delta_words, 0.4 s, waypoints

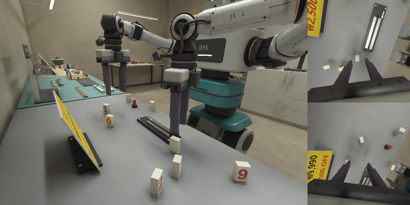R -158 159 623, 1 100 0, 69 -1 72, 65. L 78 203 401, 1 100 0, 51 -1 86, 51. Base. Camera 303, 1 32 95, 100 -2 0

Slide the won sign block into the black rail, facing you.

R left 70 down 41 near 23 cw 35 tipleft 1 close 14 L left 7 down 17 near 1 cw 7 B500500500
